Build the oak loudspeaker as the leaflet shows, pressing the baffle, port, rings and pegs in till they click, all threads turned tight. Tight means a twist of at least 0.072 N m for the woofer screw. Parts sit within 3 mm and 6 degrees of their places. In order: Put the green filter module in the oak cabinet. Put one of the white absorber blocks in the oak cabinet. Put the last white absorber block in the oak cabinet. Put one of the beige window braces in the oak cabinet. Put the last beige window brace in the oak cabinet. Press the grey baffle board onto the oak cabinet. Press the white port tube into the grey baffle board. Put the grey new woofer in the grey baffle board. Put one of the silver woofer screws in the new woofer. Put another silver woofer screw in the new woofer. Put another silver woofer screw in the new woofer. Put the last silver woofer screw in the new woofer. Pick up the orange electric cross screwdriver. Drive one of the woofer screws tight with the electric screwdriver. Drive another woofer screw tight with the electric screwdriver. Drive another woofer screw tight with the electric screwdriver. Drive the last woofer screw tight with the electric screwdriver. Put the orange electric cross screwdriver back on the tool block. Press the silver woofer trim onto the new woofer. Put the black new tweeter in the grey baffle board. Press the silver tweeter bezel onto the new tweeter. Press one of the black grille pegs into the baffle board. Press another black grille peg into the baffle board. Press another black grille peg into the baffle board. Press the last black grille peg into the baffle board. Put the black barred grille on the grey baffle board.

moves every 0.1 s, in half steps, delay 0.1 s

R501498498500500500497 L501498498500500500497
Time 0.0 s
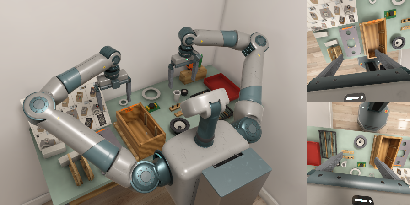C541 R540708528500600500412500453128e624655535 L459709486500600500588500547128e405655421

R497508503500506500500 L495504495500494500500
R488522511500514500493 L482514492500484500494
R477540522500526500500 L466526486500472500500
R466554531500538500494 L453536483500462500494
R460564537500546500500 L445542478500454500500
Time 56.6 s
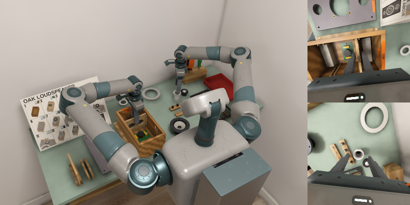C541 R544767588500600500499500600075e615679545 L479768516500600500449500586024e419680459

L494394491500498500500
L474410469500484500500
L449442444500468500503
L430474424498456500500e446478423
L424490418500452500503e442486415
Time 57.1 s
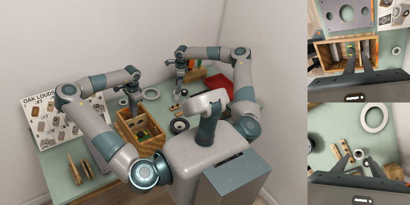C541 R544767588500600500499500600075e615680545 L476751512500600501442499582026e416670452

L424496416500452500500e443492411
L426498415500452500500e445498409
L424500418498452500500
L424500418498452499503
L424502418498452500500
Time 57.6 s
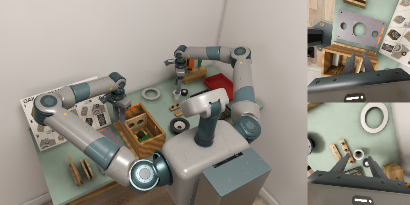C541 R543767587500600500499500600075e615679545 L459749495500600501417499556029e404668431

L424502418500452500500
L426504417500452500500e462516396
L426506417500452500500e466520393
L424506418498452500500e470524394
L424508418498452500503e477526397
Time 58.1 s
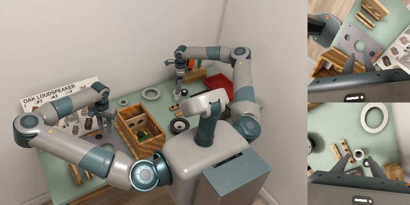C541 R543767587500600500499500600075e615680545 L443750478500600501403500523032e394671408

L424508418498452500500
L426508417500452500500
L426506417498454500500
L426506417498454500500
L426506417498452500500
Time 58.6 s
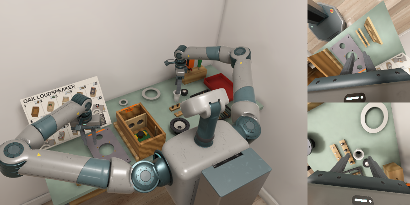C541 R543767587500600500499500600075e615680545 L426752460501600501401501487035e390679383

L427506419500452502500
L432506426500456502500e509540409
L443508436499462502500
L460514454498474500500
L477518473498484500500
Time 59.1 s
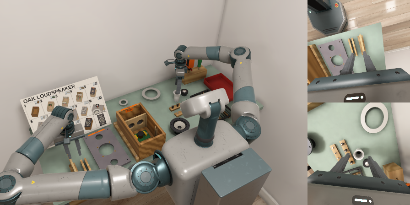C541 R543766587500600500499500600075e615680545 L411754444500600501411501455035e390689361

L491514488
hold
L501502498
hold
hold
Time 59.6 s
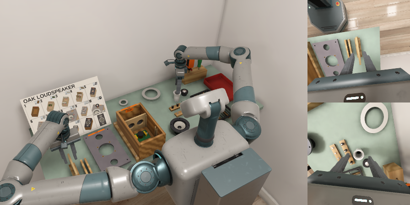C541 R543767587500600500499500600075e615680545 L407757441500600500414500449035e391692357

hold
hold
hold
L504496501
hold
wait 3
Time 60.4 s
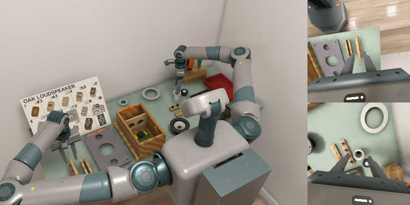C541 R543766587500600500499500600075e615680545 L408757441500600500414500449035e391692357

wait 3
L503512497500500500493
L503528497
L503546497500500500496
L503554497
L503554497
L503546497
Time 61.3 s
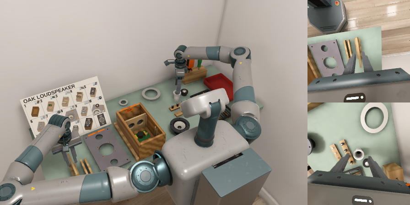C541 R543766587500600500499500600075e615680545 L408762441500600500414500449024e391693357

L502534500
L502526500
L502514500
hold
hold
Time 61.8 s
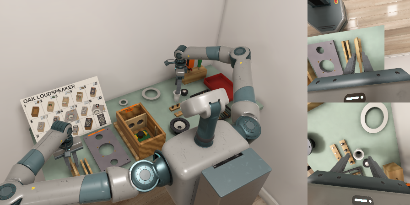C541 R543766587500600500499500600075e615680545 L408771441500600500414500449024e391695358

hold
L502498500500500500494
hold
L502498500500500500494
hold
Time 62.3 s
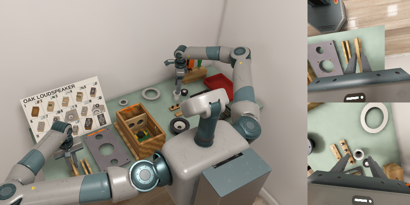C541 R543766587500600500499500600075e615680545 L408772441500600500414500449013e391695358

L501498498500500502496
hold
L501498498500500500497
hold
hold
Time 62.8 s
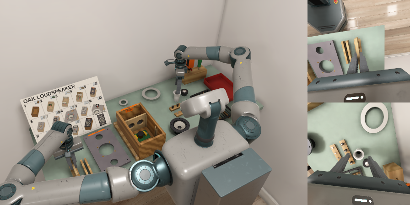C541 R543766587500600500499500600075e615680545 L408772441500600500414500449008e391695358

L502498500
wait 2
L502476500
L502454500
L502432500
L506420501500502500500e501474504
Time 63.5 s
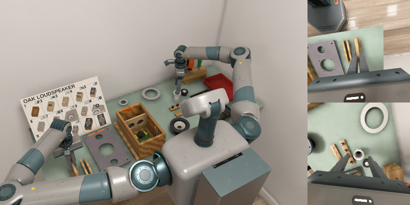C541 R543767587500600500499500600075e615680545 L408769441500600500414500449008e391695358

L526414512500512500500
L547412525500522500500
L569422539500534500500
L583434546500542500500
L590444548500546500500e499432587
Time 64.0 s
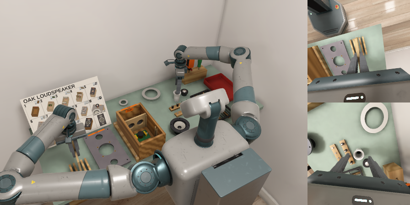C541 R543766587500600500499500600075e615680545 L416750445500600500408500462008e390687363

L592448549500546500500
L590448550500546500500
L592448549500546500500
L590448550500546500500
L592448549500546500500e524436597
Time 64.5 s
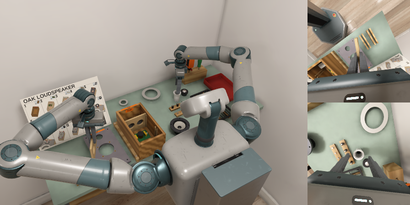C541 R543767587500600500499500600075e615679545 L435739456499600500400499496008e391673382

L590450550500546498500e530438596
L590454550500546498500e532444595
L590466550501546498500e534454597
L592480549502546500500
L590490550502546500500
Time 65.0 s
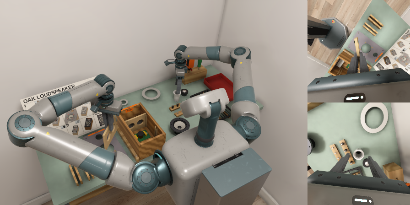C541 R543766587500600500499500600075e615679545 L454730467500600500405500530008e397660402

L590496550500546500500
L590498550500546498500e546482602
L590498548500548498500
L590498548501548498500
L590498548502546500500
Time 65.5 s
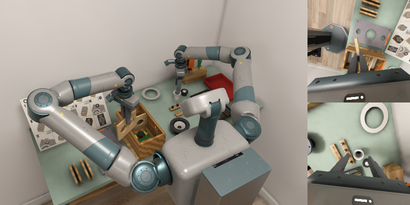C541 R543767587500600500499500600075e615679545 L474730479500600499421500561008e407654424

L590500548502546500500
L588502548500544500500e559500591
L574514542500538500500e552506578
L557526531500530500500e540514562
L533534517502518500500
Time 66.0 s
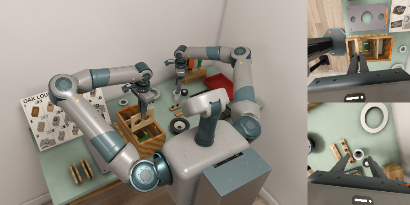C541 R544767588500600500499500600075e615679545 L492731489499600499444500583008e419653444

L516534504
L504524499
hold
hold
hold
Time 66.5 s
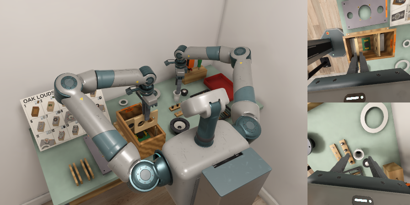C541 R543767587500600500499500600075e615680545 L495737491500600500449500586008e422656450

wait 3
L497498495
hold
L497498495
hold
hold
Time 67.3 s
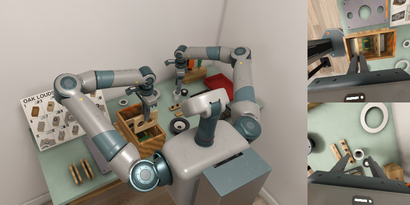C541 R544767587500600500499500600075e615680545 L494737490500600500449500586008e422657449

hold
L500498498
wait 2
L500516498
L501534498500502500500
L501550498
L499558496
L500562498
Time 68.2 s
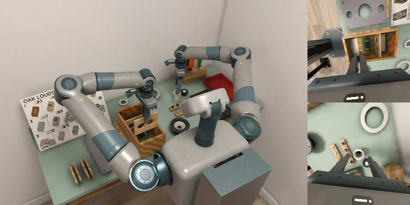C541 R544767587500600500499500600075e615680545 L495741490500600500449500586008e421659451

L499562496e496534517
L499560496
L499560496
L500560498
L500558498
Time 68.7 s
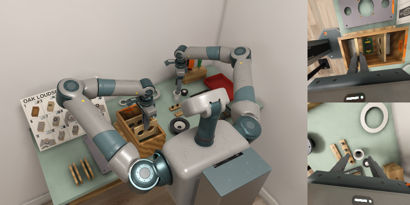C541 R544767587500600500499500600075e615679545 L494755490500600500449500586008e421667455

L501550498
L499538496
L500528498
L500522498
L500520498
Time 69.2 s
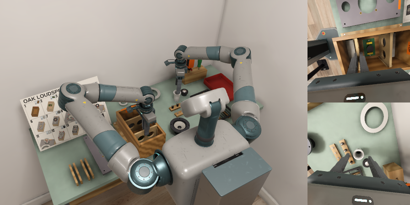C541 R544767588500600500499500600075e615679545 L494765490500600500449500586008e420674458

L500516498
L500510498
hold
hold
hold
